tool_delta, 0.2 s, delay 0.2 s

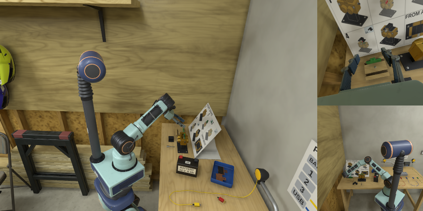R 222 821 1324, 80 60 -3, -4 1 -100, 80. Camera 1781, 1 44 90, 100 -2 0

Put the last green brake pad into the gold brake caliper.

R490501509500499500461
